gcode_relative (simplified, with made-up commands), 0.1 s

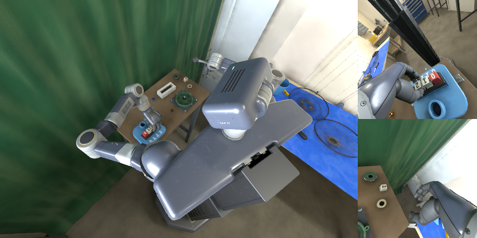R 511 -360 135, 0 0 -100, 75 -66 0, 40, tips 15 19 124, 24 74 125, 6 74 125, -10 40 66, -22 39 59. L 366 103 72, -1 -1 -100, 94 34 -2, 16, tips 15 -31 124, 24 -61 125, 6 -62 124, -10 -43 56, -22 -42 51. Base. Camera -63 297 956, 39 -34 -86, -53 -84 9

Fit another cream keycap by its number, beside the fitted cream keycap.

T1 G91 G1 X6.9 Y3.5 Z-1.1 A0.1 B0.1 C-3.0 S38.9
T1 M100 (middle) 0.0 -0.9 0.0
T2 G91 G1 X-0.7 Y-0.4 Z1.0 A0.0 B0.0 C0.0 S0.4
T2 M100 (thumb) -0.8 4.5 2.7
T2 M100 (index) 0.4 -2.2 1.6
T2 M100 (middle) -0.2 -0.9 0.4
